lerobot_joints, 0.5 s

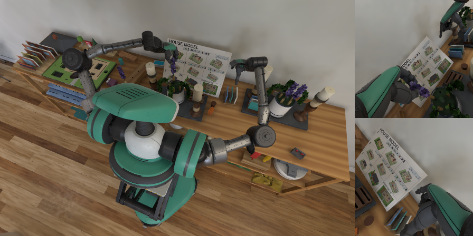R joints 100 58 -63 85 90 -77 4, 613 -273 1031, -4 10 -99, 91 42 0, 72, tips 15 -12 123, 15 106 124, 6 43 75, -10 40 66, -21 39 60. L joints 149 43 -105 109 98 -67 48, 510 65 1113, 5 -4 -100, -94 34 -6, 15, tips 17 -40 124, 22 -71 127, 3 -69 127, -10 -40 66, -22 -39 59. Torso joints 174. Base. Camera -168 -256 1815, 45 20 -87, 37 -93 -2
{"right_j1.pos": 99.6, "right_j2.pos": 57.7, "right_j3.pos": -62.9, "right_j4.pos": 85.1, "right_j5.pos": 89.9, "right_j6.pos": -76.9, "right_j7.pos": 4.0, "right_grip.pos": 75, "right_thumb_x.pos": 15.2, "right_thumb_y.pos": -12.2, "right_thumb_z.pos": 123.0, "right_index_x.pos": 15.3, "right_index_y.pos": 105.9, "right_index_z.pos": 123.6, "right_middle_x.pos": 6.4, "right_middle_y.pos": 43.4, "right_middle_z.pos": 74.7, "right_ring_x.pos": -9.8, "right_ring_y.pos": 40.3, "right_ring_z.pos": 66.1, "right_little_x.pos": -21.0, "right_little_y.pos": 39.2, "right_little_z.pos": 59.7, "left_j1.pos": 148.6, "left_j2.pos": 43.1, "left_j3.pos": -105.3, "left_j4.pos": 108.6, "left_j5.pos": 98.4, "left_j6.pos": -66.6, "left_j7.pos": 47.9, "left_grip.pos": 15, "left_thumb_x.pos": 16.6, "left_thumb_y.pos": -40.3, "left_thumb_z.pos": 123.8, "left_index_x.pos": 22.1, "left_index_y.pos": -70.9, "left_index_z.pos": 127.0, "left_middle_x.pos": 3.2, "left_middle_y.pos": -68.9, "left_middle_z.pos": 126.6, "left_ring_x.pos": -9.7, "left_ring_y.pos": -40.5, "left_ring_z.pos": 66.3, "left_little_x.pos": -21.6, "left_little_y.pos": -39.3, "left_little_z.pos": 59.3, "t1.pos": 174.3, "forward.pos": 0.0, "left.pos": 0.0, "turn_left.pos": 0.0}

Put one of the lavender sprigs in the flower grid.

{"right_j1.pos": 99.7, "right_j2.pos": 57.7, "right_j3.pos": -62.9, "right_j4.pos": 85.1, "right_j5.pos": 90.0, "right_j6.pos": -77.0, "right_j7.pos": 4.0, "right_grip.pos": 75, "right_thumb_x.pos": 14.8, "right_thumb_y.pos": -11.7, "right_thumb_z.pos": 122.8, "right_index_x.pos": 15.2, "right_index_y.pos": 105.9, "right_index_z.pos": 123.6, "right_middle_x.pos": 6.5, "right_middle_y.pos": 43.5, "right_middle_z.pos": 74.8, "right_ring_x.pos": -9.9, "right_ring_y.pos": 40.5, "right_ring_z.pos": 65.3, "right_little_x.pos": -21.5, "right_little_y.pos": 39.5, "right_little_z.pos": 59.0, "left_j1.pos": 149.0, "left_j2.pos": 45.2, "left_j3.pos": -108.8, "left_j4.pos": 114.3, "left_j5.pos": 94.1, "left_j6.pos": -62.7, "left_j7.pos": 51.9, "left_grip.pos": 0, "left_thumb_x.pos": 16.4, "left_thumb_y.pos": -46.3, "left_thumb_z.pos": 121.8, "left_index_x.pos": 21.9, "left_index_y.pos": -68.5, "left_index_z.pos": 126.7, "left_middle_x.pos": 3.4, "left_middle_y.pos": -65.8, "left_middle_z.pos": 125.7, "left_ring_x.pos": -9.8, "left_ring_y.pos": -40.8, "left_ring_z.pos": 65.9, "left_little_x.pos": -21.2, "left_little_y.pos": -39.4, "left_little_z.pos": 59.5, "t1.pos": 173.6, "forward.pos": 0.0, "left.pos": 0.0, "turn_left.pos": 0.0}
